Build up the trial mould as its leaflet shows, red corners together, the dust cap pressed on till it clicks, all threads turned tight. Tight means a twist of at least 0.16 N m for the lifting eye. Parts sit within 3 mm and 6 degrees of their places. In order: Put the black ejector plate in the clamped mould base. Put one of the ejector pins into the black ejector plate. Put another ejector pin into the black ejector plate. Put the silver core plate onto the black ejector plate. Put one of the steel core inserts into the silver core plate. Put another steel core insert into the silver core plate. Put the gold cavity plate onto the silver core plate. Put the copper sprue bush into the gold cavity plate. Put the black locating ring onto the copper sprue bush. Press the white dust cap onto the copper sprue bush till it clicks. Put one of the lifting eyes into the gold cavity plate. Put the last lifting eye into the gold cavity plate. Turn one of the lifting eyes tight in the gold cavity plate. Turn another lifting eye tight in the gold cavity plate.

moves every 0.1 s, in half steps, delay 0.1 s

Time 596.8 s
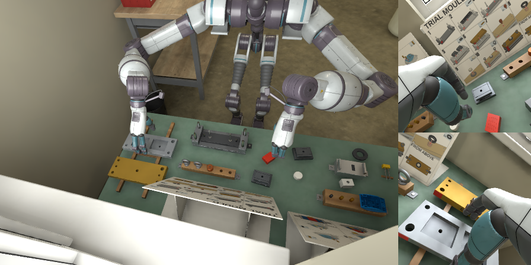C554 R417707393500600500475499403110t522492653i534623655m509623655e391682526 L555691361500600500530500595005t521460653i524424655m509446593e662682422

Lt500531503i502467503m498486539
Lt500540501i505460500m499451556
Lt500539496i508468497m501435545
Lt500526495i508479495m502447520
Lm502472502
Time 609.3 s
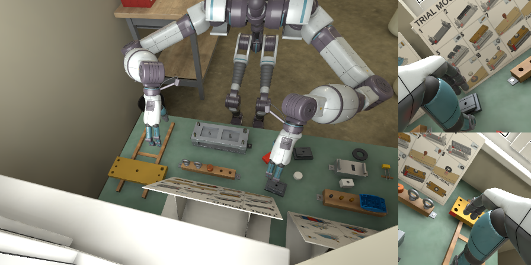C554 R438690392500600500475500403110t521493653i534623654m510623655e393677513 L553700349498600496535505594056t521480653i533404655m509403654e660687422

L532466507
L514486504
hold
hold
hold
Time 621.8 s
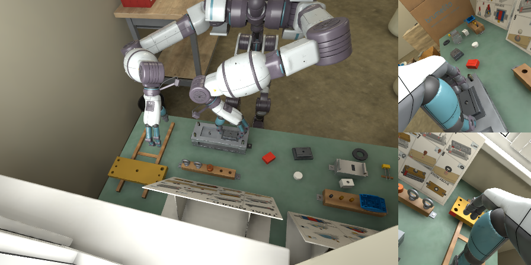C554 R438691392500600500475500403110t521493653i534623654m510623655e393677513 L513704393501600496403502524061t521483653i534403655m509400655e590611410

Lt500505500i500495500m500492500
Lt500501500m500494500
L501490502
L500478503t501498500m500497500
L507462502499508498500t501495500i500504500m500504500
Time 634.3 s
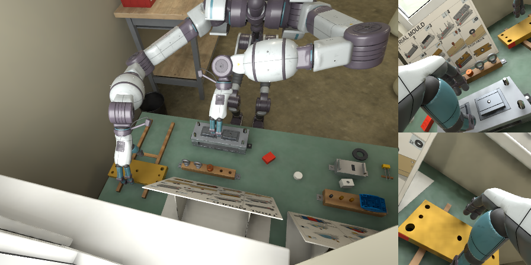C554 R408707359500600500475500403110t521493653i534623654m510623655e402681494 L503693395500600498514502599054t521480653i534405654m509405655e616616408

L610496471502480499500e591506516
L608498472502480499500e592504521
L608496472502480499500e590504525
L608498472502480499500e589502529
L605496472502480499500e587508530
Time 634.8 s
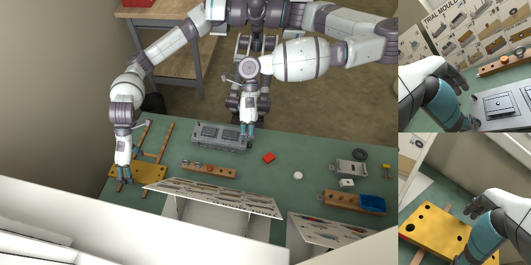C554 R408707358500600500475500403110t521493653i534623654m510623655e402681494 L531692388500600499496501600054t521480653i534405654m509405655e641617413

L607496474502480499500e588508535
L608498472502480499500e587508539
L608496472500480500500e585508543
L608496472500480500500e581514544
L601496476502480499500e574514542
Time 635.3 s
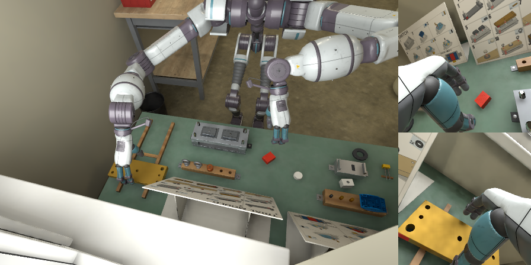C554 R408707358500600500475500403110t521493653i534623654m510623655e402681494 L558691381500600499479501598054t521480653i534405654m509405655e664619422

L565498483502486499500
L523500493
L499500498
R497502500
hold
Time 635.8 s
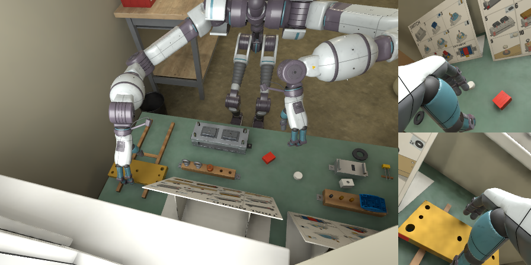C554 R408707358500600500475500403110t521493653i534623654m510623655e402681494 L569691378500600500471500596054t521480653i534405654m509405655e674621428

hold
hold
R500500500
hold
L500500500
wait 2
Lt500501501i499498501m500501499
Lt500508501i497490502m499512494
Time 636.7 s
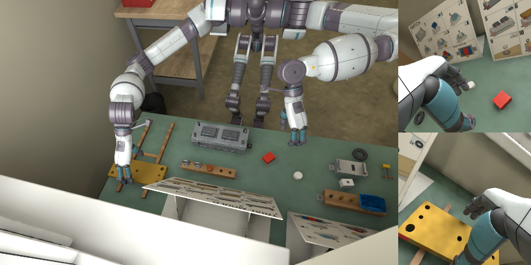C554 R408707358500600500475500403110t521493653i534623654m510623655e402681494 L569691378500600500471500596054t521480653i534405654m509405655e673621428

Lt500519502i495480502m498528476
Lt500528499i491473498m499536454
Lt501522498i493478496m500526450
Lt500515497i493486497m501511465
Lm501501486
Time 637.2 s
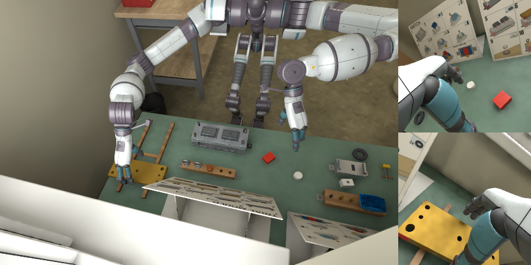C554 R408707358500600500475500403110t521493653i534623654m510623655e402681494 L569691378500600500471500596078t521508653i524374654m508444602e673621428

Lt500504499m500501495
hold
R500502500 Lt500494501i499510502
R498510501 Lt500490501i500514502
R498524501 Lt500489501i500515502
R498538501 Lt500490500i500512500
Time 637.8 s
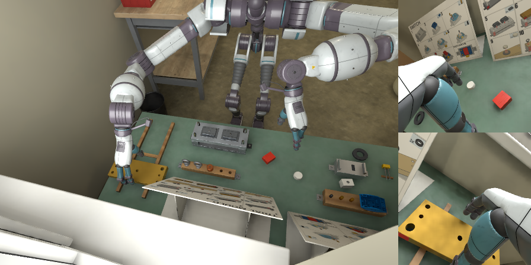C554 R408708359500600500475500403110t521493653i534623654m510623655e402682495 L569691378500600500471500596071t521506653i521382654m508446593e673621428

R500540500t500502500i500497500m500498500 Lt500490500i500511500
R500530500i500498501m500499500 Lt500490500i500510496
R500516500t500499500i500499500m499500500 Lt500490500i500505499
Rt500499500i500499500 Lt500490495i500504494
Rt500505501i500497500m500498500 Lt500493498i500505499m500500499
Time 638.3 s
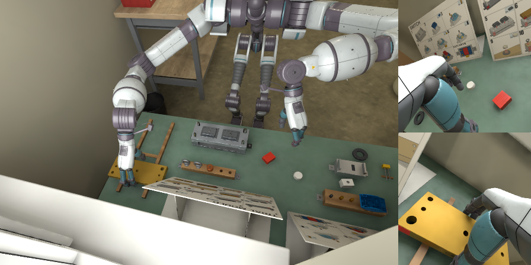C554 R408715359500600500475500403108t521493653i534621655m509622655e402685496 L569691378500600500471500596048t521490653i521397652m508446593e673621428

Rt501500500i500500499m500500499 Lt500502501i500500499
Rt500502500i500497500m500497500 Lt500502502i500500498
Rt500502499i500495500m500495500 Lt500499497
Ri500494500 Lt500496494m500500501
Rt500503500i500499500m500495500 Lt500492500i501506500m500500499
Rt500504500m500495500 Lt500500498i500499500m500500501
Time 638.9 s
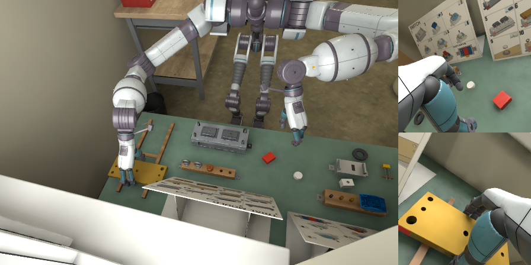C554 R408715359500600500475500403098t521498653i534616654m509617655e402685496 L569691378500600500471500596041t522485649i522400648m508446592e673621428

R500500500t500505500m501500500 Lt498500498i500498500
Rm500501500 Lt498502497m500500501
Rt500501500 Lt500501498i500499500
Rt500507501i500495501m500495500
Rt500518501i500489501m500490500
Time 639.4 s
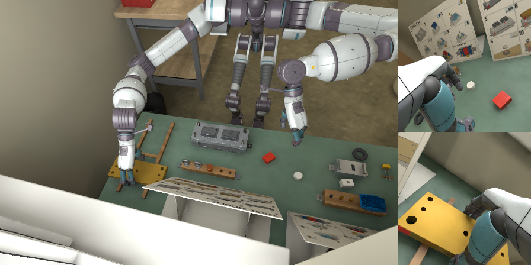C554 R408715359500600500475500403094t522502653i534617654m509617655e402685496 L569691378500600500471500596041t521484647i522400648m508446593e673621428

Rt501527500i499485501m500486499
hold
Rt501526499m499487499
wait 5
R498502501
hold
hold
R499494498
R500484503
R503458516
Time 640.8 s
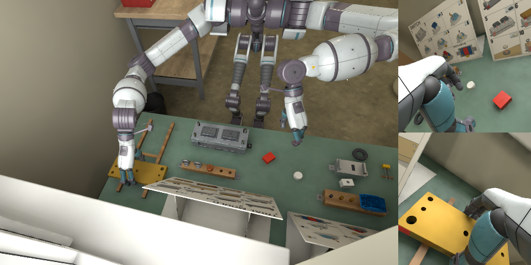C554 R408715359500600500475500403090t522504654i533615655m509615655e402685496 L569691378500600500471500596041t522484646i522400648m508446593e673621428

R507428536500500500500e479468521
R517408562
R524408583
R533430590
R541448584
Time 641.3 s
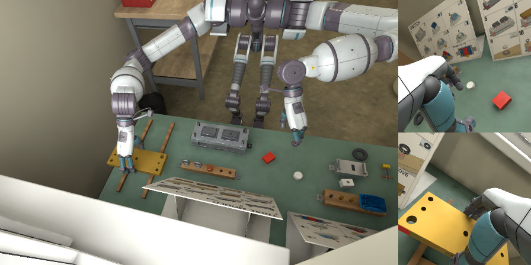C554 R411702370500600500475500403090t522504654i533615655m509615655e397680504 L569691378500600500471500596041t522484646i522400648m508446593e673621428

R566462564
R591464543e497490503
R609466528e506492479
R613472521e512500468
R615480519e517508461
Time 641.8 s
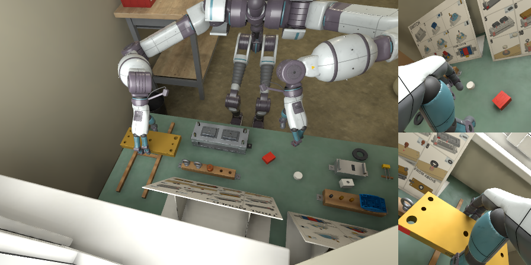C554 R428694384500600499475499403090t522504654i533615655m508615655e394677511 L569691378500600500471500596041t522484646i522400648m508446593e673621428

R615488519e520508456
R613490521e522512455
R615488522e526510448
R615488522e529510445
R616490521e534506439
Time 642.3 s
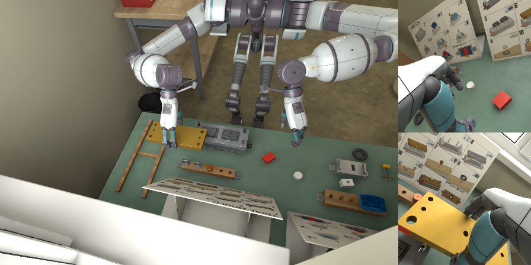C554 R457692389500600500475500403090t522504654i533615655m509615655e399680500 L569691378500600500471500596041t522484646i522400648m508446593e673621428

R615490519
R613490521
R613490521
R611492521
R592498518e544504444
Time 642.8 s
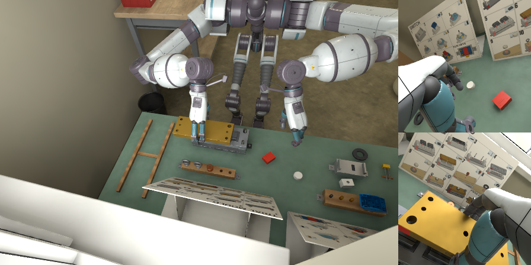C554 R486692394500600500475500403090t522504654i533615655m509615655e409684485 L569691378500600500471500596041t522484646i522400648m508446593e673621428

R566504515
R532506507
R511504504t499526499m500487499
hold
R498494501
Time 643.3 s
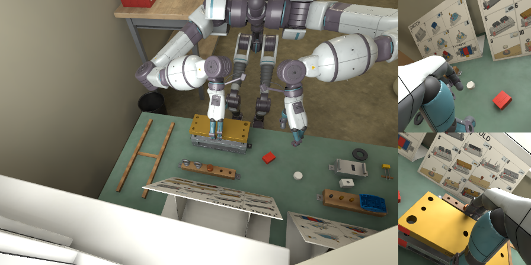C554 R501694396500600500475500403090t522504654i533615655m509615655e416686476 L569691378500600500471500596041t522484646i522400648m508446593e673621428

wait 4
R500490503
hold
hold
hold
R503498503500500503500
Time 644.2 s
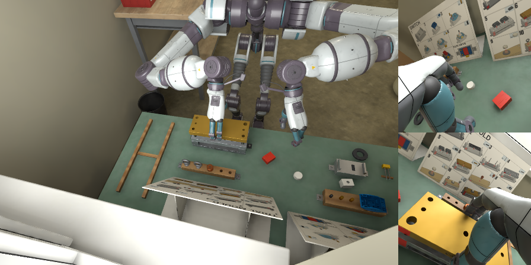C554 R501695396500600500475500403090t521504654i533615655m509615655e416686476 L569691378500600500471500596041t522484646i522400648m508446593e673621428

R503504503498502501500
R503510503498502501500
R501510502
R501512502
R500514503
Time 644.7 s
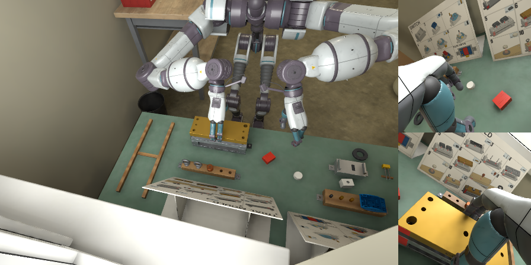C554 R501698397499600500474499403090t521504654i533615655m509615655e416687477 L569691378500600500471500596041t522484646i522400648m508446593e673621428

R500516503
R500514503t502525499
R501506502
hold
hold
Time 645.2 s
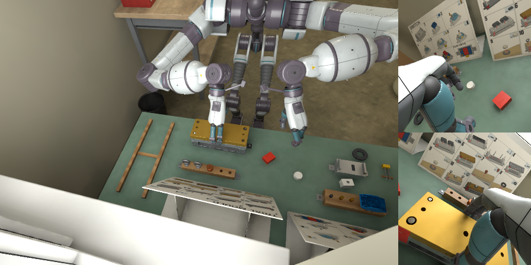C554 R501703397499600499474499403090t521504654i533615655m509615655e416690479 L569691378500600500471500596041t522484646i522400648m508446593e673621428

R503500503t501519500i499490501m500490500
Rt500506500i500497500m500497500
Rt500499500i500501500m500501500
R501500502
Rt500499500
Rt500499500i500500501m500501500
Rt500497500i500502500m500502500
Rt501493500i500505500m500506500
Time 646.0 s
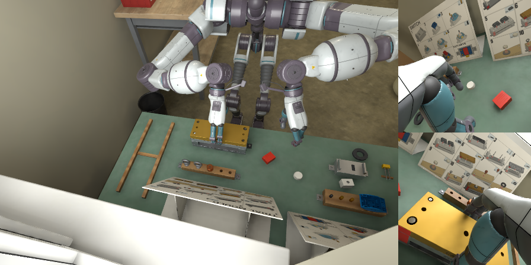C554 R501703397499600499474499403095t520502653i533617655m509618655e416690479 L569691378500600500471500596041t522484646i522400648m508446593e673621428

Rt501493500i500506500
Ri500503500m500503500
R500496500
R500478500t500499500m500499500
R499458498t500501500e499474487
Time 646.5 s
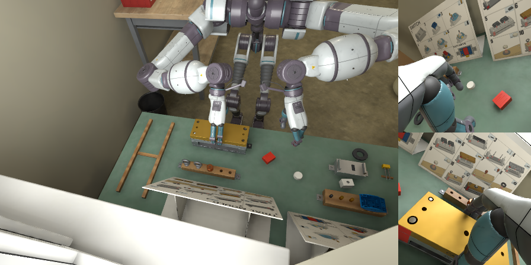C554 R501703397499600499474499403108t521494653i534623655m509623655e416690479 L569691378500600500471500596041t522484646i522400648m508446593e673621428

R495450488t500505500i500497500m500496500
R491456474t500508500i500493500m500492500
R484474451t500510500i500491500m500490500
R478488432t500510500i500490500m500489500
R476498423t500510500i500490500m500489500
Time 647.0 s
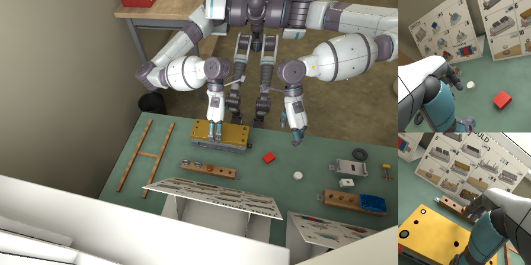C554 R499693392499600499474499403093t521502654i533615655m509615655e417685475 L569691378500600500471500596041t522484646i522400648m508446593e673621428

R476500423500498500500t500510500i500490500m500489500e510488484
R476500423t500509500i500490500m500489500e510486484
R474500422499500498500t500509500i500490500m500489500e511488482
R476506423t500509500i500489500m500489500
R475514426t500509500i500489500m500494500
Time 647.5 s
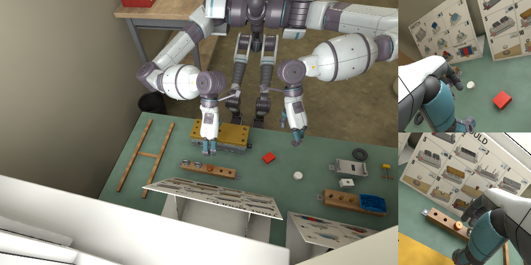C554 R493693372500600501475501403061t521517654i533599655m509598655e420682469 L569691378500600500471500596041t522484646i522400648m508446593e673621428

R480524443t500509500i500494500m500495500
R487534461t500503500i500495500m500496500
R493548480t500503500
R496554490t500502499i500497499m500498499
R499542496t500507499i500496499m500497499
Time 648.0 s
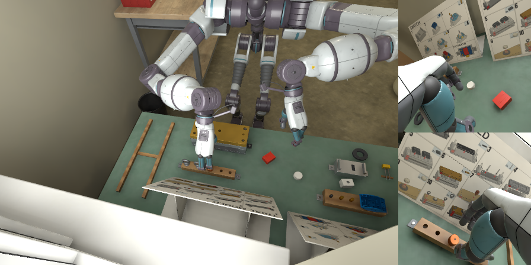C554 R488699360500600501475501403041t521526654i533588655m509588655e424684467 L569691378500600500471500596041t522484646i522400648m508446593e673621428

R499524498t500501500i501500500m500499500
R500506500i500501500e495496504
Rm500501500
hold
hold
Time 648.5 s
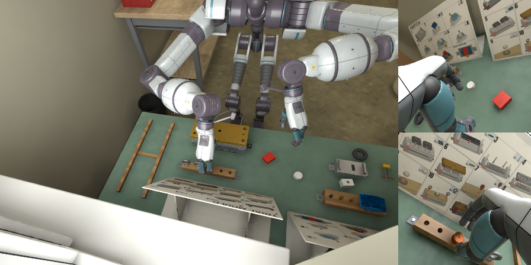C554 R488705359500600500474500403037t521529653i534587654m509587654e423686468 L569691378500600500471500596041t522484646i522400648m508446593e673621428

hold
hold
hold
R500500497
hold
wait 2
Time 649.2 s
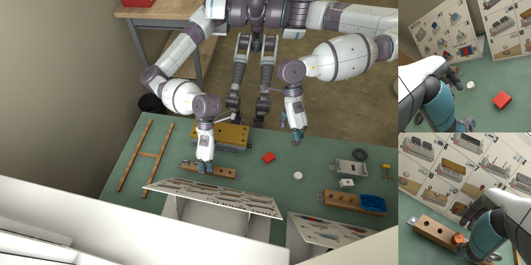C554 R488705359500600500475500403038t521529653i533587654m509587654e423686468 L569691378500600500471500596041t522484646i522400648m508446593e673621428

R498508501
R498520501
R498532501
R500534500t500502500i500499500m500499500
R500528500i500501500m501500500
R502518499t500507499i500498500m500498500
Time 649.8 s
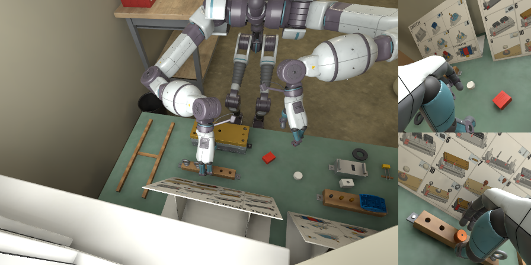C554 R488711359500600500474500403037t521529653i533587654m509587654e423689470 L569691378500600500471500596041t522484646i522400648m508446593e673621428

Rt500501500
Rt500503499i500499500
Rt500498500i500499500
Rt500502500i500498500m500498500
Rt500503500i500496500m500496500
Ri500496500m500496500
